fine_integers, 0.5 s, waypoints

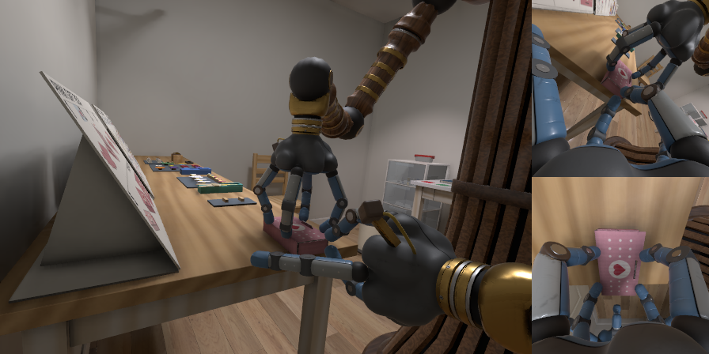R 572 -94 43, 0 0 -100, -76 64 0, 95, tips 0 -60 178, 55 4 178, 2 54 178, -57 -10 178. L 571 26 43, 6 -98 -17, 0 -17 99, 5, tips 0 13 179, 143 0 160, 0 -11 178, -146 0 158. Camera 840 352 211, -39 -91 -15, -92 38 7
57239,-9415,4304,13242,-28473,52,9455,0,-5994,17800,5519,377,17808,228,5422,17771,-5651,-961,17810,57065,2622,4301,17430,455,500,516,0,1337,17871,14335,-8,15999,39,-1139,17838,-14595,13,15753

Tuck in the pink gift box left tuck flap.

57140,-9220,3844,13200,-28478,-39,8094,0,-5031,17605,3243,4,17184,-29,3387,17194,-3488,-37,17254,56901,6489,3665,16806,377,434,750,0,1315,17904,14608,-8,15802,-10,-1247,17891,-14651,13,15750
